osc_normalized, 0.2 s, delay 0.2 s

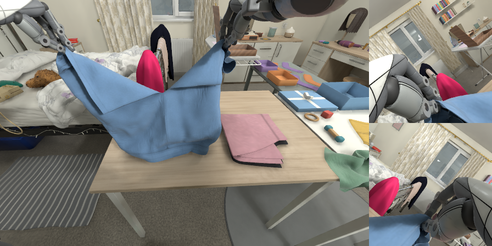R 605 -27 1164, 46 21 -86, 78 35 51, 0, tips 19 51 132, 24 67 134, 5 56 138, -11 57 132. L 509 405 1159, 51 -2 -86, -86 4 -51, 0, tips 17 -43 134, 26 -54 136, 6 -55 135, -11 -51 132. Base. Camera 138 16 1257, 75 13 -65, 16 -99 0

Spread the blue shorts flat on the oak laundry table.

[0.153, 0.034, -0.156, -0.009, 0.024, -0.011, 1.00, 0.000, 0.000, 0.000, 0.000, 0.000, 0.000, 0.000, 0.000, 0.000, 0.000, 0.000, 0.000, 0.153, 0.032, -0.153, 0.002, 0.046, 0.011, 1.00, 0.000, 0.000, 0.000, 0.000, 0.000, 0.000, 0.000, 0.000, 0.000, 0.000, 0.000, 0.000, 0.000, 0.000, 0.000]
